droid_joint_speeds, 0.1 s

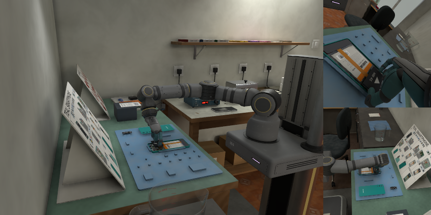R joints 57 86 90 66 -50 87 -80, 524 -82 22, -3 -1 -100, 2 100 -1, 30, tips 13 10 91, 13 69 92, 6 37 56. Torso joints 523. Base. Camera 804 749 452, -32 -90 -30, -94 33 1

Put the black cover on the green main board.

[0.00, 0.03, -0.03, 0.01, -0.01, -0.03, -0.02, 0.81, 0.000, 0.000, 0.000, 0.000, 0.000, 0.000, 0.000, 0.000, 0.000, 0.000, 0.000, 0.000, 0.00]
